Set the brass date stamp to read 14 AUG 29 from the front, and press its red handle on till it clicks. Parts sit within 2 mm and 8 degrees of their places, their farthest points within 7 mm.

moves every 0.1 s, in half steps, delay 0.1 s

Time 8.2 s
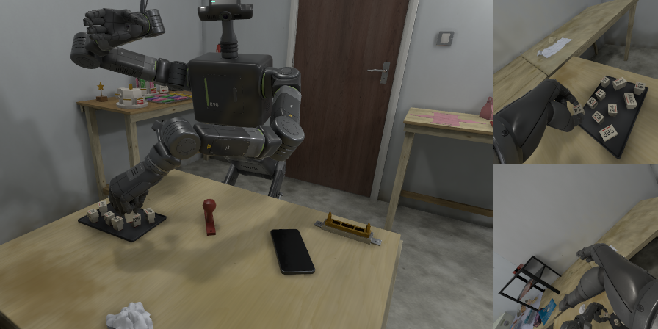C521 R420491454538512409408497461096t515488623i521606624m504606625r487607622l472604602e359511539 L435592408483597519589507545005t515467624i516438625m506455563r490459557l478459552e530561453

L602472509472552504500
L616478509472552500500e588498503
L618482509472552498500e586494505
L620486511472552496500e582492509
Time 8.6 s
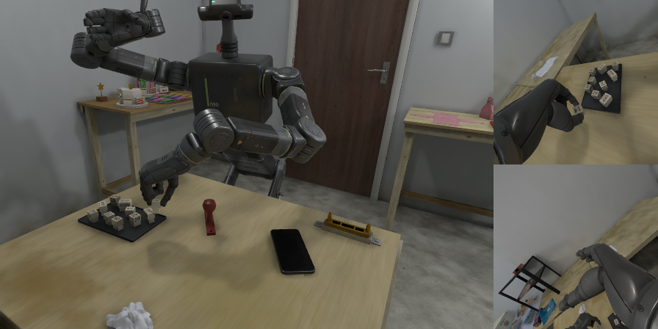C521 R420490454538513409408497461096t515488623i521606624m504606625r487607622l472604602e359511539 L456587409486599505599514509005t515467624i516438625m506455563r490458556l478458551e547561454

L618490511472552494500
L618490511472552492500
L620492511474554490500
L618496511476554488500
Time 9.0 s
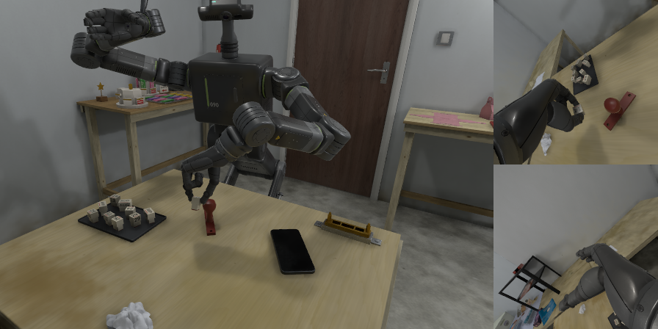C521 R420490454538513409408497461096t515488623i521606624m504606625r487607622l472604602e359511539 L479585410488599489595508471005t515467624i516438625m506455563r490458556l478458551e562559457

L618496509478554486500
L618498509480554484500
L620498509484554482500
L620498509488554480500e540472514
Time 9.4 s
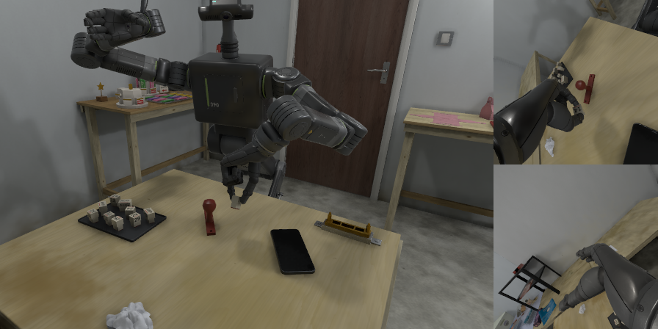C521 R421490454538513409408497461096t515488623i521606624m504606625r487607622l472604602e359511539 L503585412491597477578493438005t515467624i516438625m506455563r490458556l478458551e573556461

L618500507490554478500e536470512
L618502507492554478500e532472512
L618502507496556478500e534462512
L618502507498556478500e536450514
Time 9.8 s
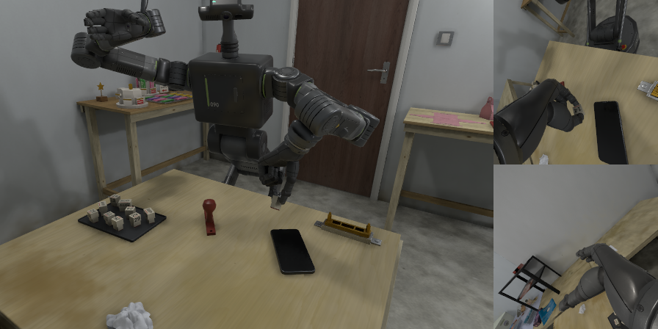C521 R421490454538513409408497461096t515488623i521606624m504606625r487607622l472604602e359511539 L527585413494596473548479415005t515467624i516438625m506455563r490458556l478458551e581549464

L618504505498556478500e536444514
L616506507500556478500e534452518
L616508507500556478500e530466518
L608510507500556478500e530474524
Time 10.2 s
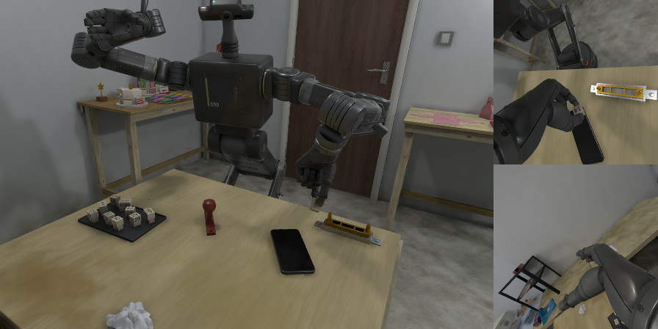C521 R421491454538513409408497461096t515488623i521606624m504606625r487607622l472604602e359511539 L550587414497596474508474404005t515467624i516438625m506455563r490458556l478458551e588540467

L598512507498554478500e528480524
L580512507496550478500t502488497m500500499r500499500
L562512505496546482500
L540514504496536486500
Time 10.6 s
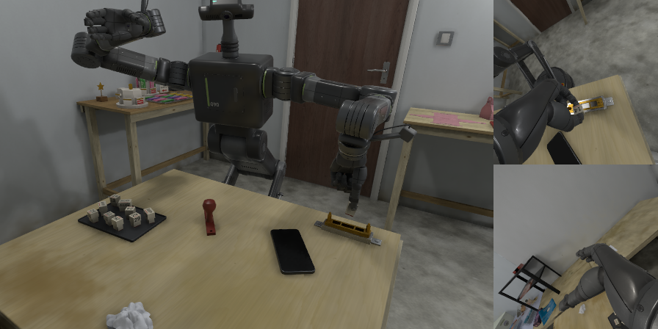C521 R421490454538513409408497461096t515488623i521606624m504606625r487607622l472604602e359511539 L569589415501596472470474408005t515467624i516438625m506455563r490457556l478458551e594537473

L524514504496526488500
L510508502496514492500
hold
hold
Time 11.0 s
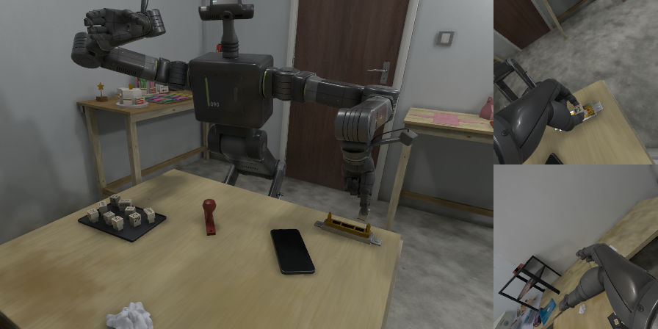C521 R421490454538513409408497461096t515488623i521606624m504606625r487607622l472604602e359511539 L574592415503595470454474415005t516467624i516438625m506455562r490457556l478458551e596538474

hold
hold
hold
L496496504
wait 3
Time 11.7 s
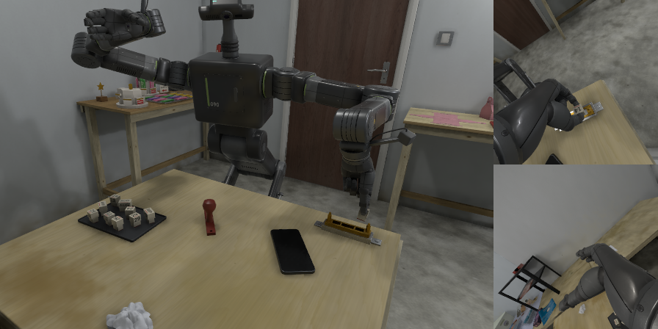C521 R421490454538513409408497461096t515488623i521606624m504606625r487607622l472604602e359511539 L574592415503595470454474415005t516467624i516438625m506455562r490457556l478458551e596538474

hold
L498502502
L498506502500500502500
L498510504
L500508504
L500508504
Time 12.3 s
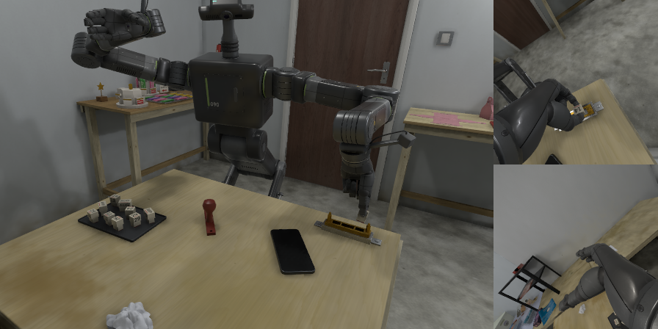C521 R421490454538513409408497461096t515488623i521606624m504606625r487607622l472604602e359511539 L573594415502595470454474415005t516467624i516438625m506455562r490457556l478458551e596538475

L500508502
L498510502
L498510502
L498510502
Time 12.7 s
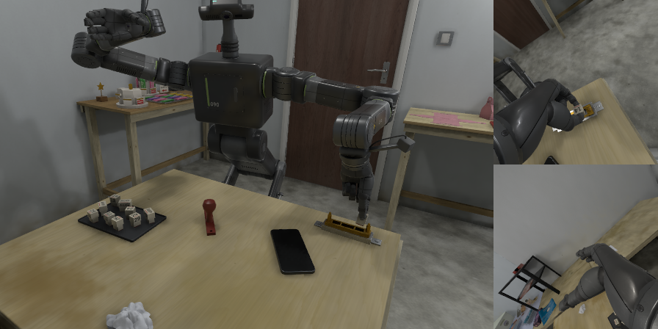C521 R421490454538513409408497461096t515488623i521606624m504606625r487607622l472604602e359511539 L574596415502595470454474415005t516467624i516438625m506455562r490457556l478458551e596539475

L500508502
L500508502
L500504502
L500500500500500498500
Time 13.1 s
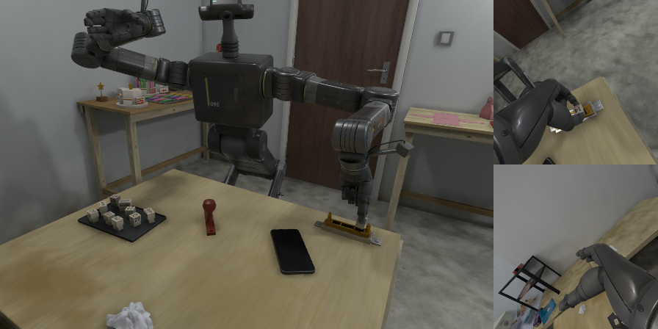C521 R421490454538513409408497461096t515488623i521606624m504606625r487607622l472604602e359511539 L574599415502595470454474415005t516467624i516438625m506455562r490457556l478458551e596539474

L500498502496500492500
L496500504490500484500
L494500508488500482500
L496500508492500486500
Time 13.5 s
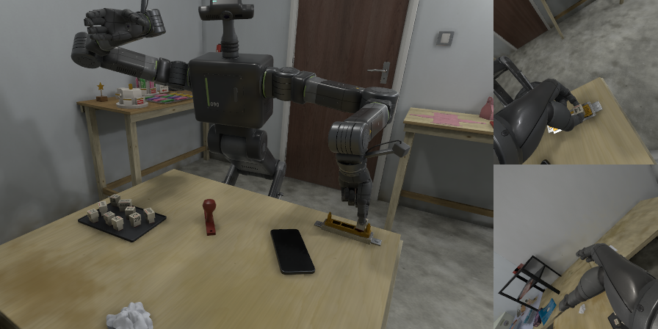C521 R421490454538513409408497461096t515488623i521606624m504606625r487607622l472604602e359511539 L574599415509594466452474416005t516467624i516438625m506455562r490457556l478458551e596540474

L498498508498500492500
L500498506502500494500
L498498502510500494500
L496500498516500490500e472498470
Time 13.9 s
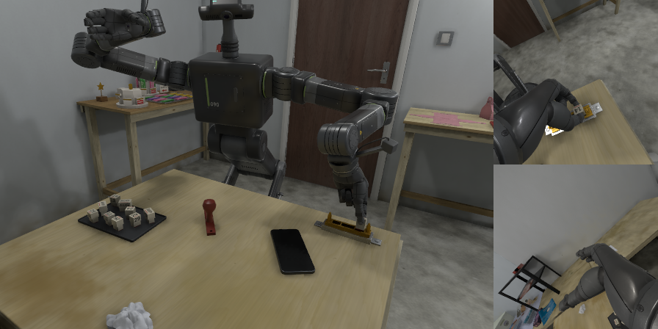C521 R421490454538513409408497461096t515488623i521606624m504606625r487607622l472604602e359511539 L574599416514593465451476416005t516467624i516438625m506455562r490457556l478458551e594540473

L494502494522500488500
L492502492522500486500e456492460
L492504494520500488500e458490464
L494504496516500490500e462488468
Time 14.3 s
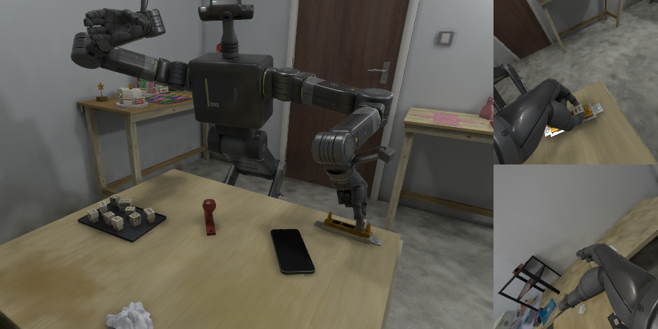C521 R421490454538513408408497461096t515488623i521606624m504606625r487607622l472604602e359511539 L573601415522595479449493414005t516467624i516438625m506455562r490457556l478458551e587539466

L496508498510500494500
L498508498e484494486
Le494494494
L500500502500500500500
